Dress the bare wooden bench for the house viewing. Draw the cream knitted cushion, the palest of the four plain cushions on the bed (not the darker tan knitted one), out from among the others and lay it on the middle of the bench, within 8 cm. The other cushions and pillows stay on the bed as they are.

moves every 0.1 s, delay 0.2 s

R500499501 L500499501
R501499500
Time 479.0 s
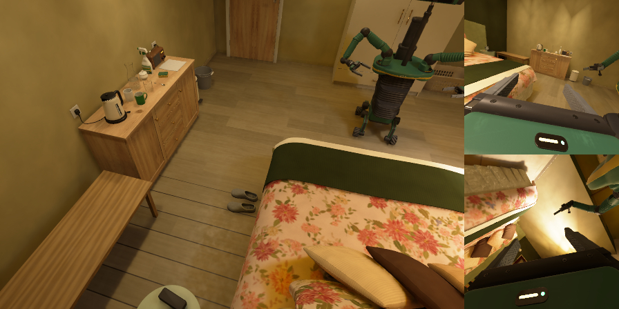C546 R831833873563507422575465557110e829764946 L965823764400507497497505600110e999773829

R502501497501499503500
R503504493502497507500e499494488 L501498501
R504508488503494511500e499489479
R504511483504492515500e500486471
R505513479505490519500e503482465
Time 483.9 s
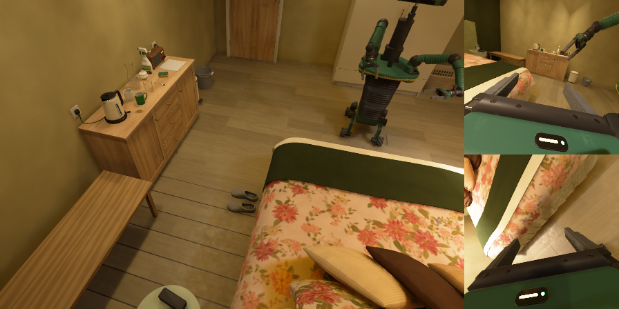C546 R804813802506582443439549563110e842729903 L916823756400507502502505600110e982772819

B530448490
B532445489
B532443489
B533442489
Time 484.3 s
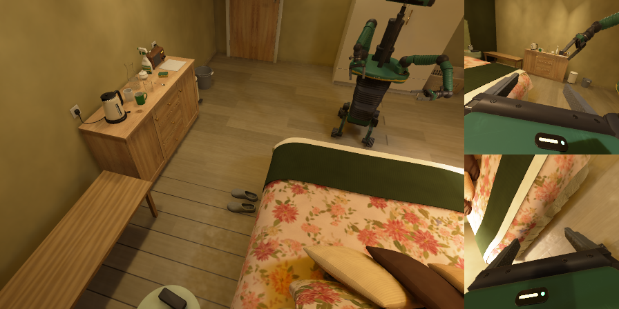C546 R775813802505582442441549564110e816729902 L885823753400507505505505600110e954772814

B534440489
B535439488
B535438488
B536437488
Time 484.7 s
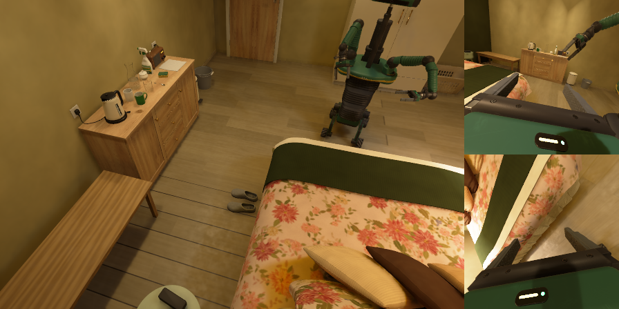C546 R741813804503582442443549566110e786729902 L850823751401507508509505599110e921772809

B536436488
B536436488
B536436487
B536436487
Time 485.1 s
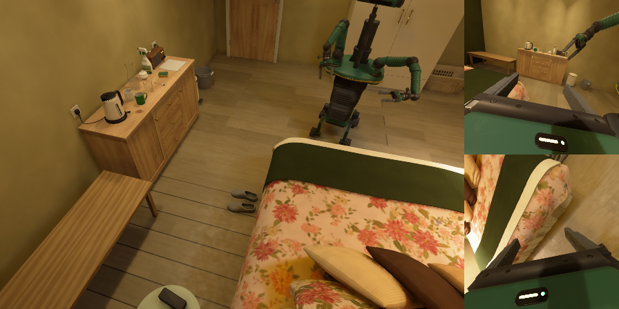C546 R705813806501582442446549569110e754729903 L811823749401507512512505599110e885772805

B536436488
B536437488
B536438488
B535439488
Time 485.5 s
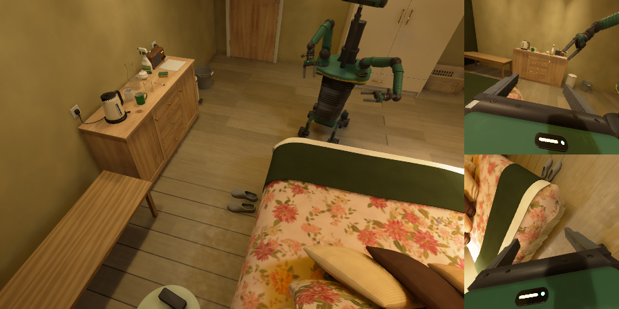C546 R673813810499582442448549570110e721729905 L777823749401507515516505599110e848772802

B534440489
B533441489
B533443489
B532445489
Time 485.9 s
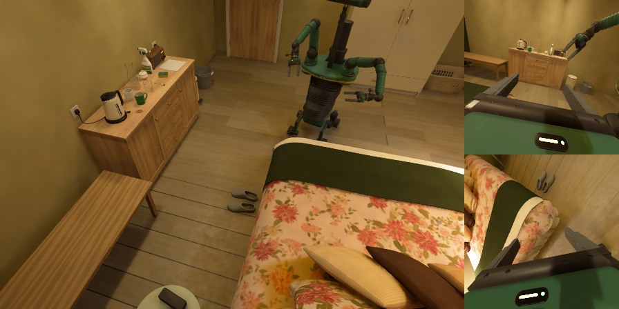C546 R634813816496582442451549572110e690729909 L736823751402507519520505598110e813772801

B530447490
B529449490
B528451490
B526453491
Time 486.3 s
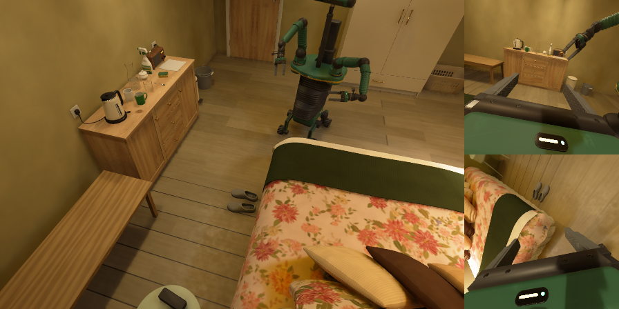C546 R603813821494582443454549574110e661729913 L702823753403507523523505597110e781773801

B524456492
B523460492
B522463493
B520466494
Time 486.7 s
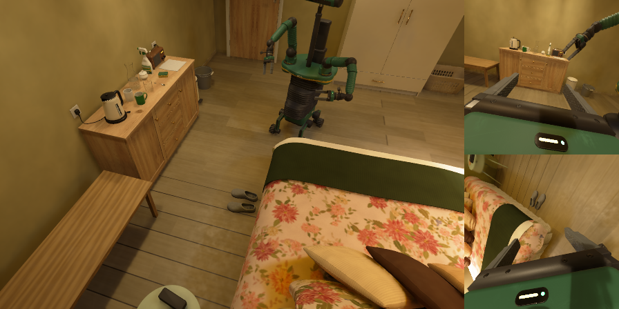C546 R577813827493582443456549575110e637729917 L675823757404507525526505597110e754773802

B518469494
B516473494
B514476495
B511479496
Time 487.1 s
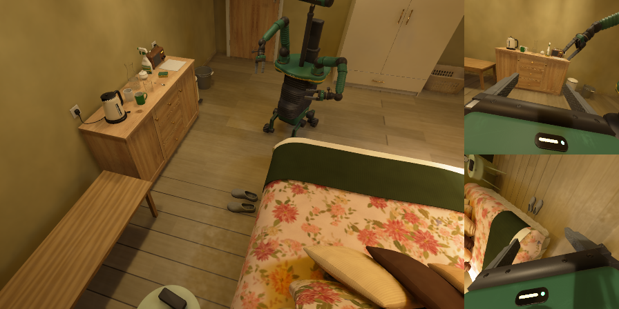C546 R559813832492582443457549576110e620729920 L655823759404507527528505596110e734772803

B509483497
B508487498
B506491498
B503495499
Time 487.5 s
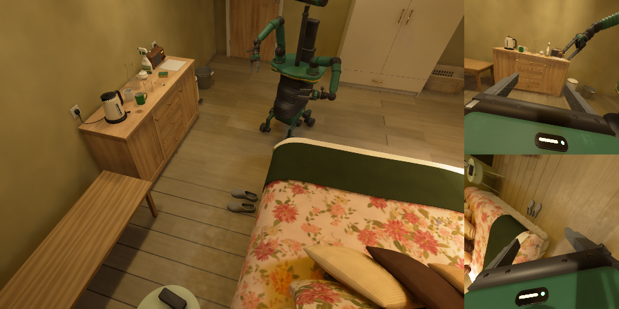C546 R549813835491582443458549577110e609729923 L644823761404507528529505596110e722772804

B501498500
B503498501
B506496502
B510493503
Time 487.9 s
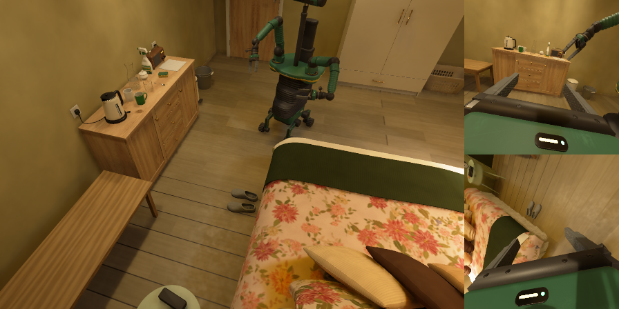C546 R546813835491582443458549577110e606729923 L641823761404507529529505596110e718772804

B515491504
B519488506
B522485507
B526483508
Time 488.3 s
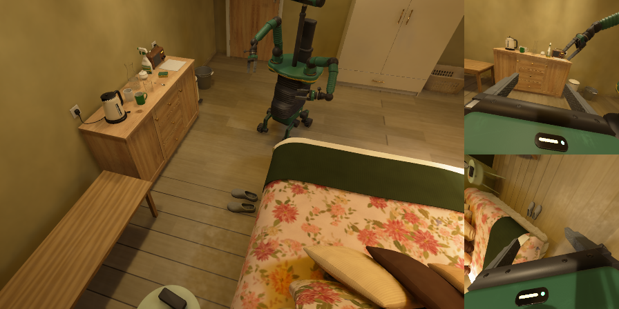C546 R541813832491582443457549576110e601729921 L637823759404507527528505596110e714772803

B531481509
B535479511
B538477512
B541475512
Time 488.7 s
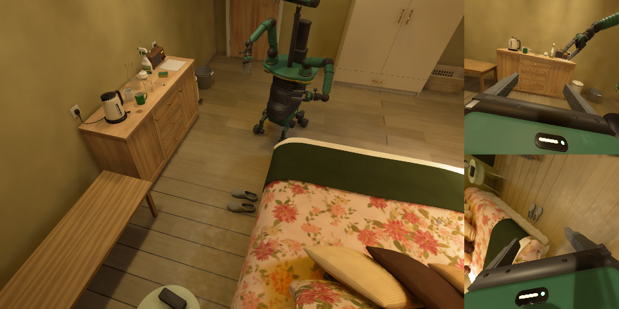C546 R531813825493582443456549575110e588729915 L628823754403507525526505597110e704772800

B544472513
B546470514
B549469515
B552468516
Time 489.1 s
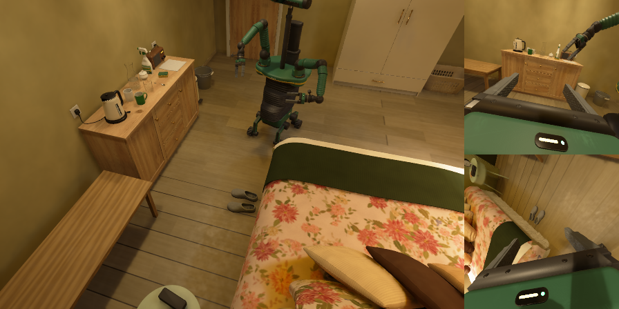C546 R512813811495582443452549573110e568729905 L612823744402507521521505598110e688772794

B555467517
B556465517
B558464517
B559463518
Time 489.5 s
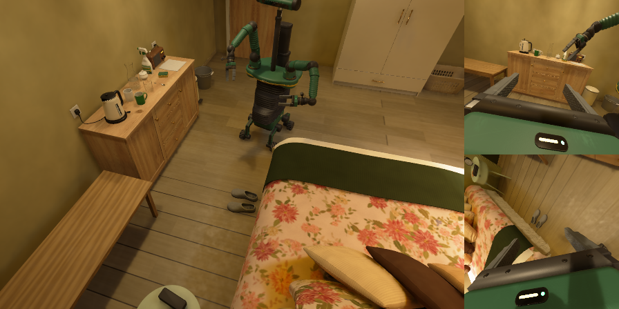C546 R491813794498582442449549571110e543729891 L595823732402507516516505599110e669772786

B560463519
B561462519
B562462519
B562462519
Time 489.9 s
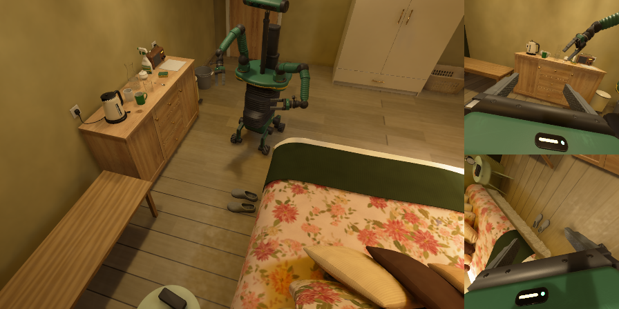C546 R471813776501582442445549568110e515729873 L578823720401507511512505599110e647772776

B562461518
B562461518
B562462519
B560463519
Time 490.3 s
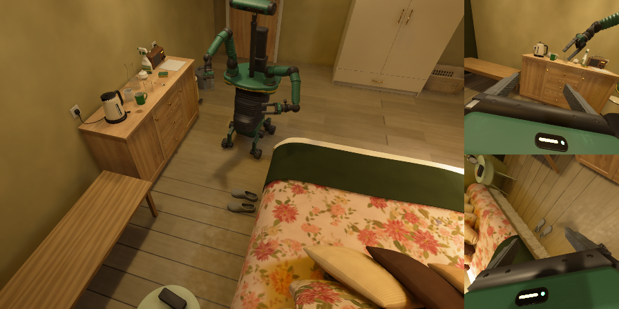C546 R446813751505582443441549564110e487729854 L556823702400507505505505600110e624772764

B559464518
B558464517
B556465517
B554467516
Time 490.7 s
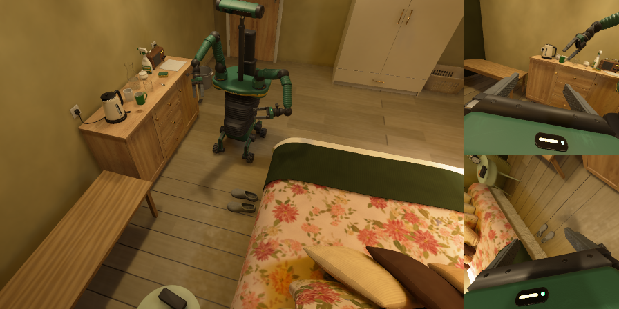C546 R426813728508582443437549561110e461729832 L539823685400507499499505600110e603773751

B552468516
B549469515
B546471514
B543473513
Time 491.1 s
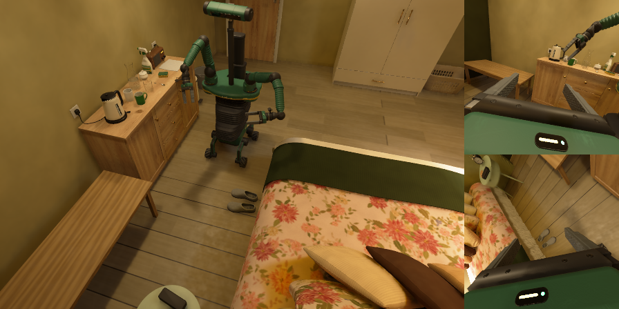C546 R409813706511582443434549558110e438729812 L524823669400507494494505600110e584772738

B540475512
B537477511
B534479511
B530481510
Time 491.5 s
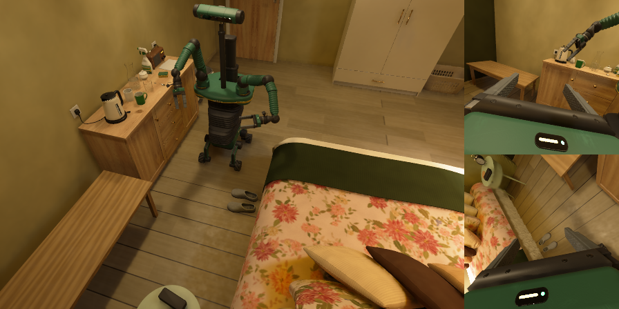C546 R397813689513582444432549555110e421729795 L513823657401507490490505599110e570772727

B526483508
B522486506
B518489505
B514491504
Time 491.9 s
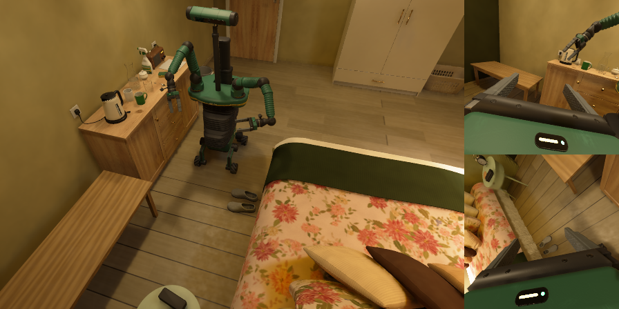C546 R389813677515582444431549553110e409729783 L506823648401507487488505599110e560772719

B510494503
B506496502
hold
hold
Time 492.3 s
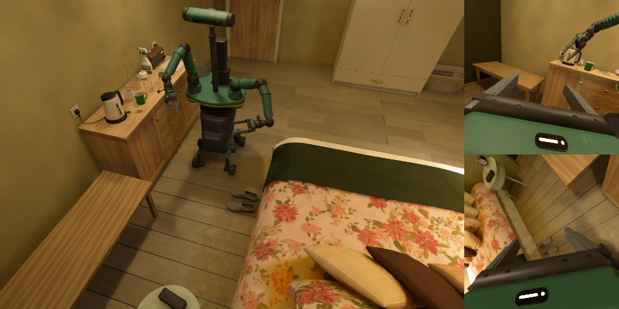C546 R385813671516582444430549552110e404729777 L503823644401507486487505599110e556772715

hold
B503499500
B511498500
B520496501
